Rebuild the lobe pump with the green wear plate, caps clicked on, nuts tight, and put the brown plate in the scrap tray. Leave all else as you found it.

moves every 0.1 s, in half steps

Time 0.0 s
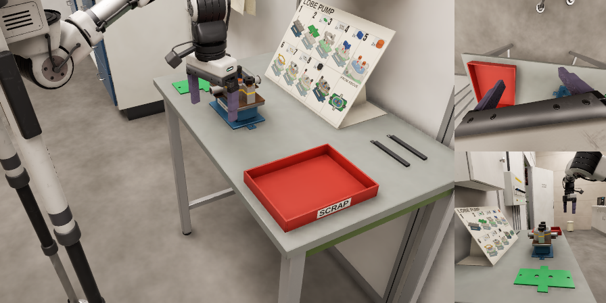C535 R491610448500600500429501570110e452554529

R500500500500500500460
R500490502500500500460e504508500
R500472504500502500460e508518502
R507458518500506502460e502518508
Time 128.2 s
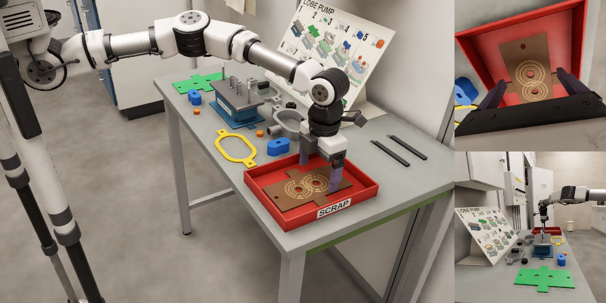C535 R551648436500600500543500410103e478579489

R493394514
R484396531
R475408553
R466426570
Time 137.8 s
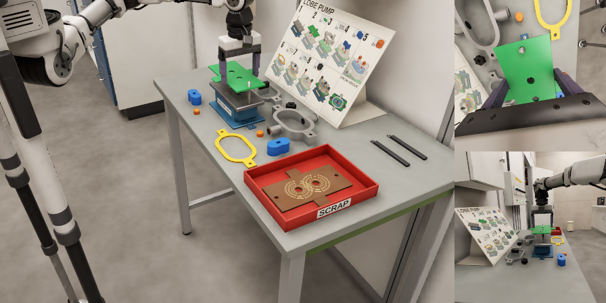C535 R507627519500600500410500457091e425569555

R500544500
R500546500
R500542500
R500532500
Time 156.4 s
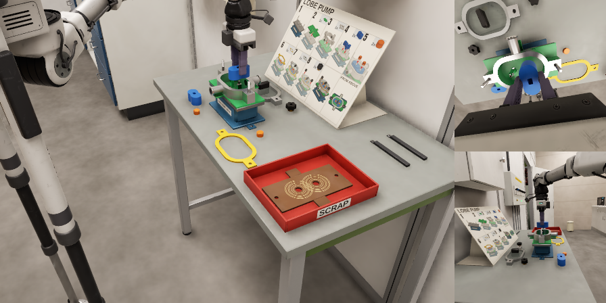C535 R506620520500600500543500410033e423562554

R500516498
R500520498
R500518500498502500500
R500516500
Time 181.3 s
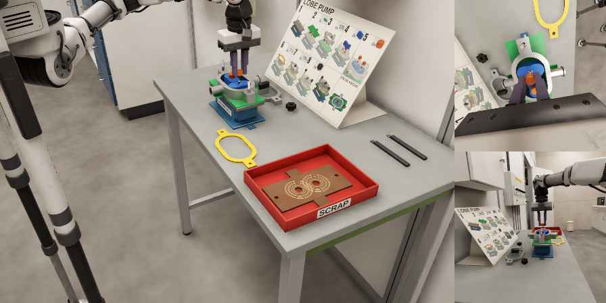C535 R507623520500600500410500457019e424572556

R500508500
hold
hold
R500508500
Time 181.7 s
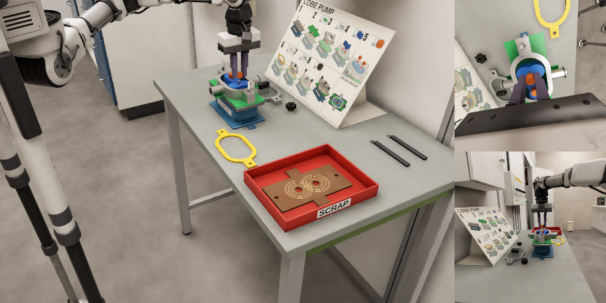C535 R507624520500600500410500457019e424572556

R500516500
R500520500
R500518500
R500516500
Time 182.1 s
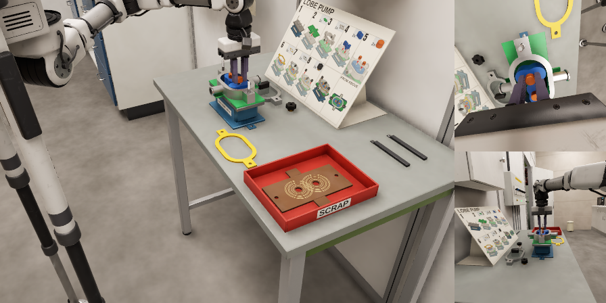C535 R507627520500600500410500457019e424574556

R500514500
R500514500
R500514500
hold
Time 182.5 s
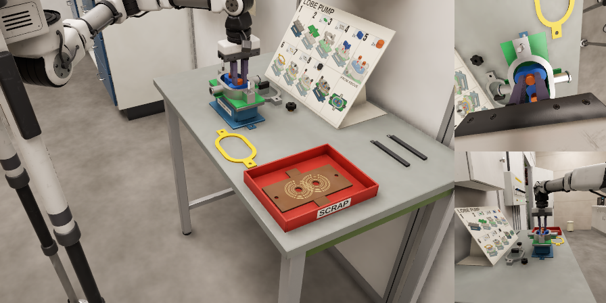C535 R506629520500600500410500457019e424575557

hold
R500504500
R500498500
R500496500
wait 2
R500496500500500500513
hold
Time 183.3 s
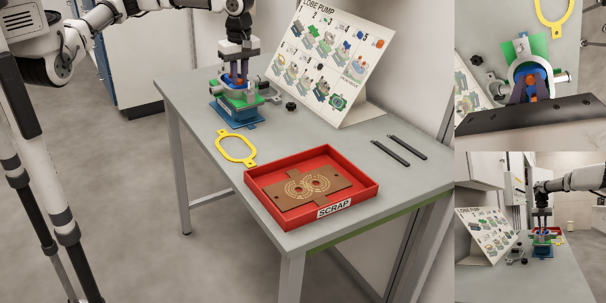C535 R506629520500600500410500457019e424575557

hold
hold
hold
hold
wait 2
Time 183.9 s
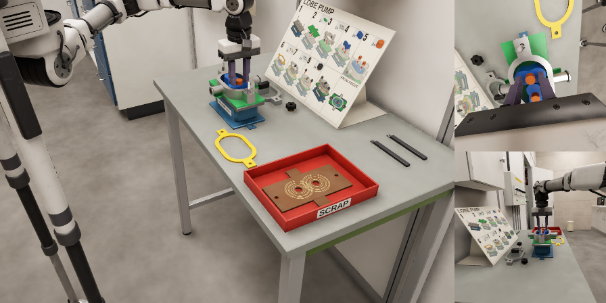C535 R506628520500600500410500457032e424575556

R500484500
R500466498500500500540
R498444492500500500540
R497432480500500500540
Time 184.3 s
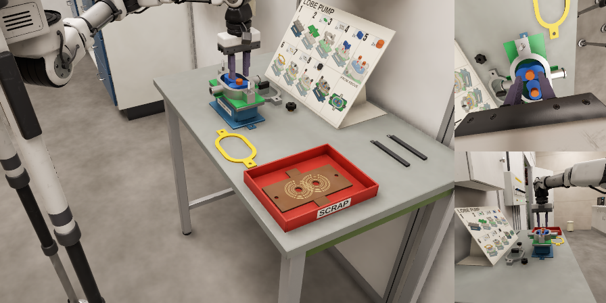C535 R506624520500600500410500457032e424571556

R495446456500500500540
R494470434500500500540e525486485
R493500417500500500540
R492522407500500500533
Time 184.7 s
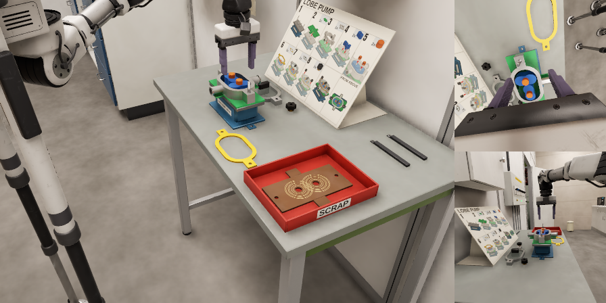C535 R505614507500600500410500457072e429567553

R490534403
R492536405
R493544411
R493556419
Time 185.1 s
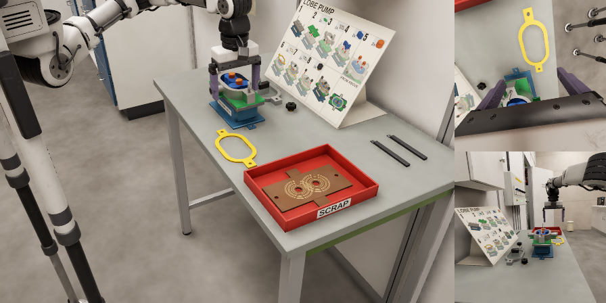C535 R504621489500600500410500457105e438569548

R494570440
R496576462
R497564480
R498542492
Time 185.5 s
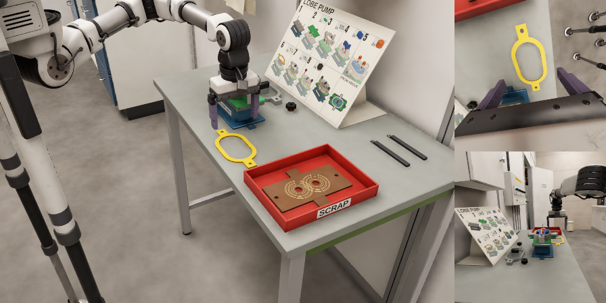C535 R503636477500600500410500457105e444575545

R500520498
hold
hold
R500500502
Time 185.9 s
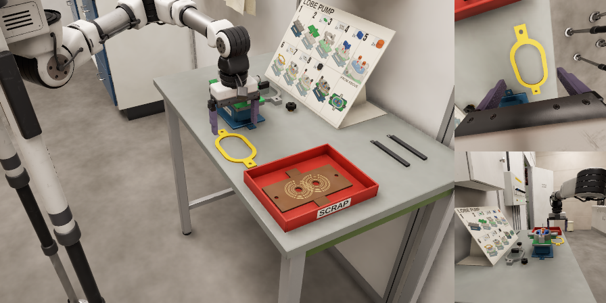C535 R502640476500600500410500457105e444576545

hold
hold
hold
R500520500
R500540500
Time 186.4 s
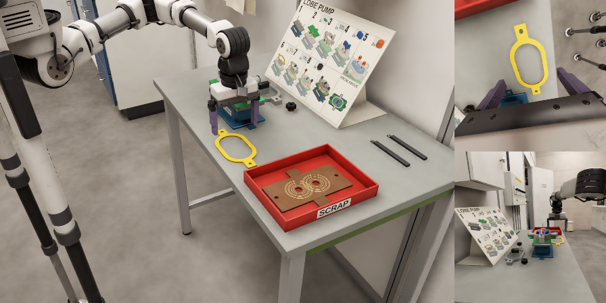C535 R502641476500600500410500457105e444577545

R502562500
R502570500
R500558502
R500536502
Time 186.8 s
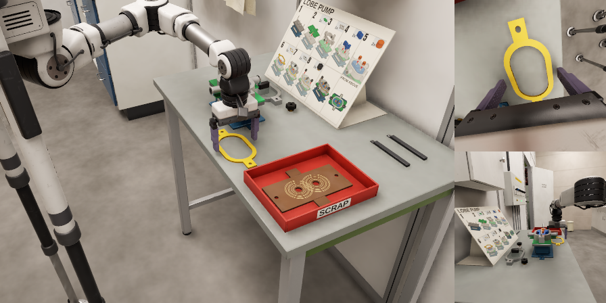C535 R503653476500600500410500457105e445583545

R500516500
hold
R500500500
R500500500500500500460
R500500500500500500460
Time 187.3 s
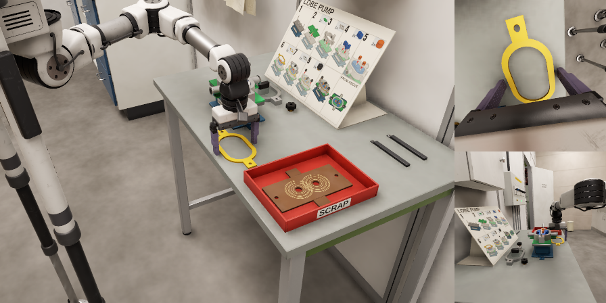C535 R503657476500600500410500457105e445584545

R500500500500500500460
hold
R500500500500500500460
R500500500500500500490
R500500500500500500490
R500500500500500500490
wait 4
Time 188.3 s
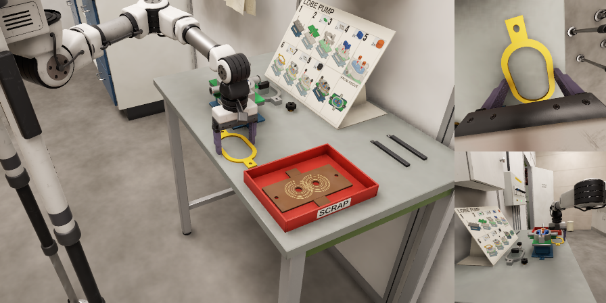C535 R503657477500600500410500457091e445584545

R500484500
R500464500
R500438500e498476498
R500416502
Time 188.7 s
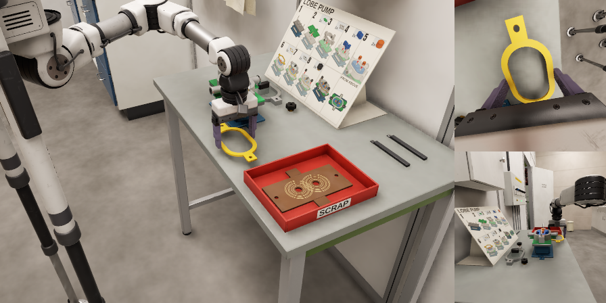C535 R503649477500600500410500457091e445581545

R499404510
R501400520
R500408536
R501418554
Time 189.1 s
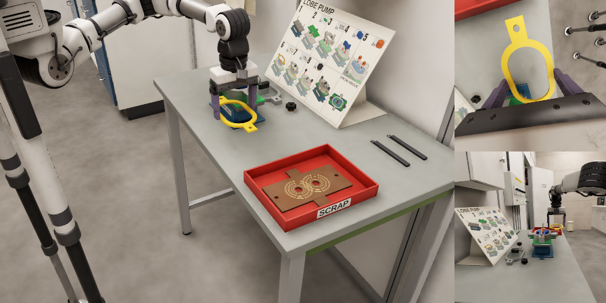C535 R503631480500600500410500457091e441571547

R502434574
R503448588
R502466596
R502478600
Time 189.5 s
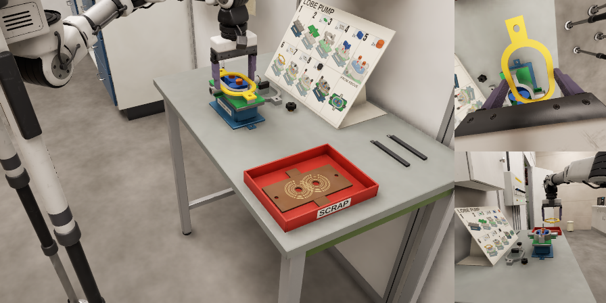C535 R503617499500600500410500457091e430567552

R504482602
R504486600
R503496586
R500508570
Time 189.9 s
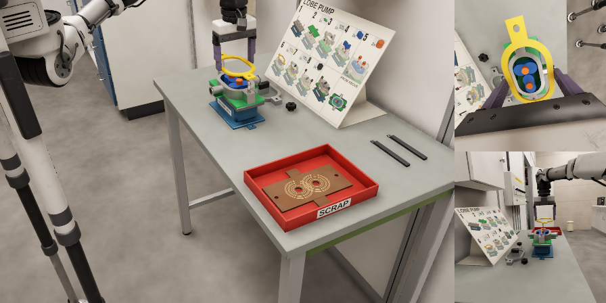C535 R504614520500600500410500457091e422568556

R499522544
R501530520
R502520506
hold
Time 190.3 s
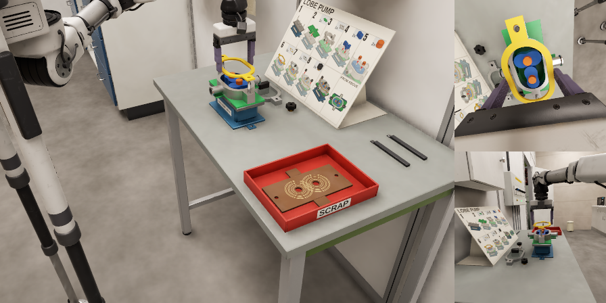C535 R504619526500600500410500457091e420571557

hold
R500508500
R500514500
R500516498
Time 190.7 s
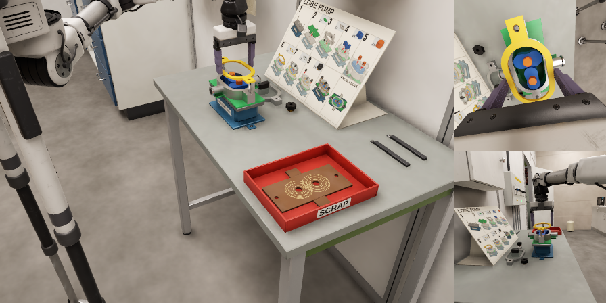C535 R504621526500600500410500457091e420572558

R500514498
hold
R500502500
hold
R500500500
R500504500
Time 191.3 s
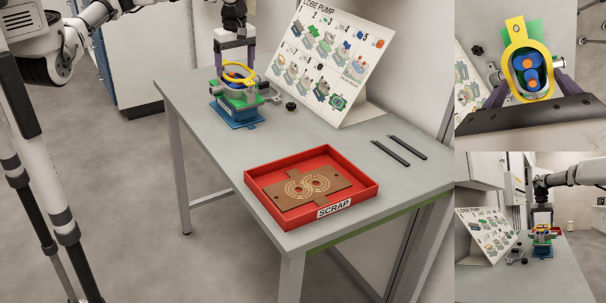C535 R504623526500600500410500457091e420573558

R500518500
R500530500
R500532502
R500526502
